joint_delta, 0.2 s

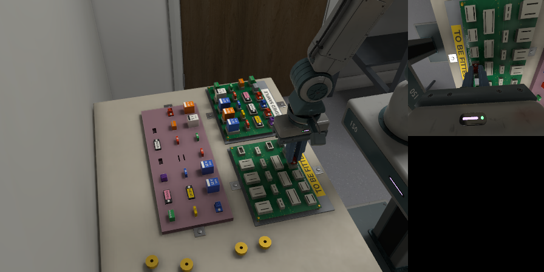R joints -10 18 -9 141 8 21 -96, 370 7 36, -1 0 -100, 100 0 -1, 11. Torso joints 546. Base. Camera 711 566 730, -15 -69 -71, -98 22 0

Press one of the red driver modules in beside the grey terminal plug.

R513527514501510472491489 B500500500
